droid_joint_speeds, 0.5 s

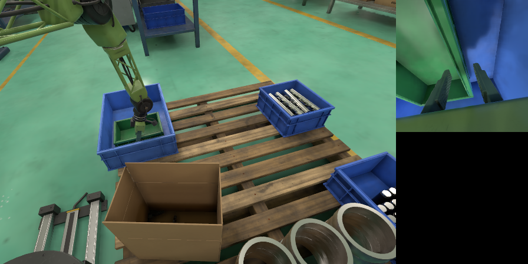R joints -14 90 80 40 26 20, 797 250 203, -23 23 -95, -70 -71 0, 48. Torso joints 542. Camera 310 -453 977, 61 38 -70, 48 -88 -5

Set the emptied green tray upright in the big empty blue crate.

[0.00, -0.32, 0.32, -0.01, 0.00, 0.02, 0.15, 0.000]
